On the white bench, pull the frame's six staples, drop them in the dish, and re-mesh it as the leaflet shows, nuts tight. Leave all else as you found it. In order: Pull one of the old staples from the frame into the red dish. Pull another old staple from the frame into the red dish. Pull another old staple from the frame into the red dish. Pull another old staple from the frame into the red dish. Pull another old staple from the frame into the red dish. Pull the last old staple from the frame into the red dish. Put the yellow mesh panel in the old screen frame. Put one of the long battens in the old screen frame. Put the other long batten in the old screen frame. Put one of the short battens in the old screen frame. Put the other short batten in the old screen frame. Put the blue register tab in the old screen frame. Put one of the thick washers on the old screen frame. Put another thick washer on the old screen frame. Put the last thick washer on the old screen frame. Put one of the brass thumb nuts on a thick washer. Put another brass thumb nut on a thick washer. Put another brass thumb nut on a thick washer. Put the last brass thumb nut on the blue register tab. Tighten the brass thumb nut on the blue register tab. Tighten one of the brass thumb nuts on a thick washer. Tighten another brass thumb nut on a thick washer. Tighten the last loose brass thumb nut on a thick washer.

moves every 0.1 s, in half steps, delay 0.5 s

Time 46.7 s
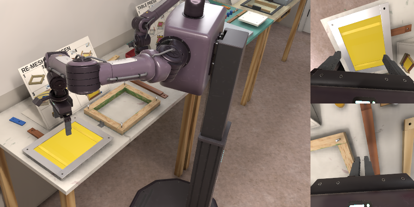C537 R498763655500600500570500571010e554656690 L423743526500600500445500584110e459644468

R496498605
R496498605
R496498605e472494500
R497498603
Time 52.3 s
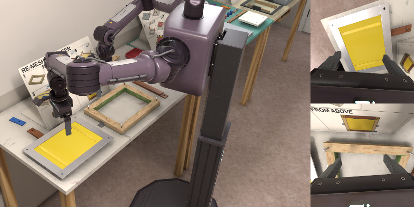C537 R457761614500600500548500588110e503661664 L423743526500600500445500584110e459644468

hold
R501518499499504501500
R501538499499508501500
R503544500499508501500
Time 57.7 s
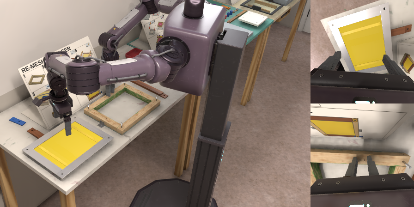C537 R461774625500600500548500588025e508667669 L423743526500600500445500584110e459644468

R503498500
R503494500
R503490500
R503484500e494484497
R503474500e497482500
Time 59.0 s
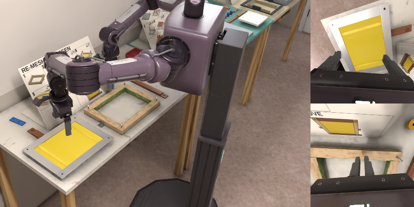C537 R463765627500600500548500588010e511661672 L423743526500600500445500584110e459644468

R556500591
R555498590
R558498590
R558500590
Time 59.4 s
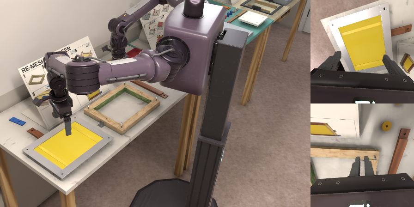C537 R474763645500600500548500588010e527659683 L423743526500600500445500584110e459644468

R558500590
R555498590
R555498590
R555500590
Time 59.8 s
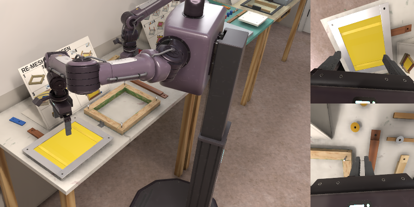C537 R486762665500600500548500588010e546656689 L423743526500600500445500584110e459644468

R555500590
R552498590
R546498593
R528498594
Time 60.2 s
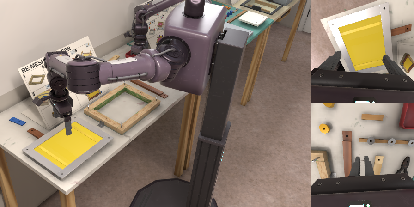C537 R498763686500600499548500588010e563657691 L423743526500600500445500584110e459644468

R503498595e460492506
R470500588
R434500576
R429510556
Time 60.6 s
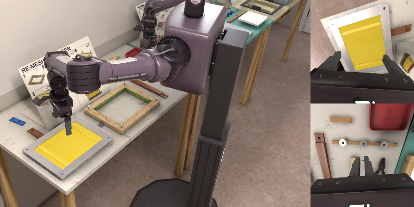C537 R509763706500600499548501588010e572657690 L424743526500600500445500584110e459644468

R440526539
R465540522
R487546507
R500536500
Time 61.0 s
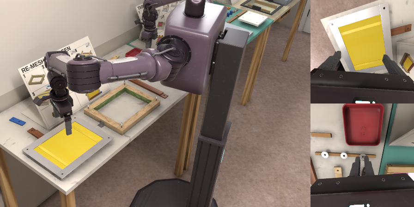C537 R504763726500600499548501588010e558657691 L424743526500600500445500584110e458643468

R503516497
hold
hold
hold
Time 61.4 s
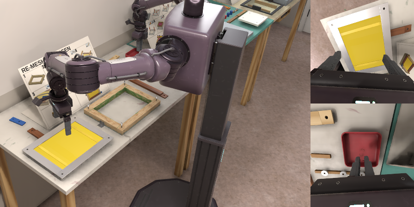C537 R494772733500600499548500588010e542663688 L423743526500600500445500584110e459643468

hold
hold
R501496496
hold
hold
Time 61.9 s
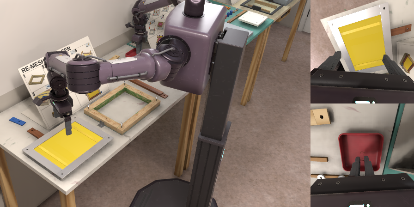C537 R494774733500600500548500588010e541664688 L423743526500600500445500584110e459643468

hold
R503496497500500500512
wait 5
R501482493
R501452490
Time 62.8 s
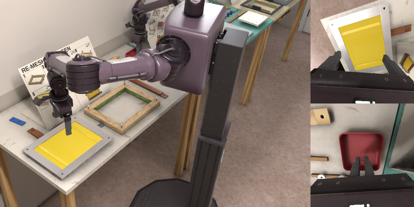C537 R494774732500600500548500588010e541664688 L423743526500600500445500584110e459643468

R504438470500500500540
R509446433500502500540
R510464407500504500540
R510482395500504500540
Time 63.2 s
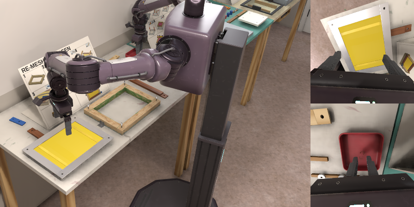C537 R494772732500600500548500588022e542663688 L423743526500600500445500584110e459643468

R509496391500502500540
R509500391500502500531
R510500392499504499500
R510498392
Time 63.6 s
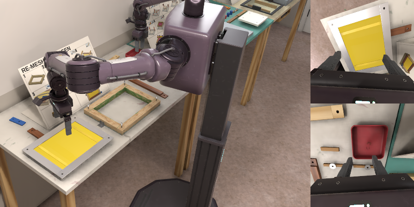C537 R496761719500600500549500587065e555657691 L424743526500600500445500584110e459643468

R511498391499504501500
R511498391
R510498392499502499500
R510498392499502499500
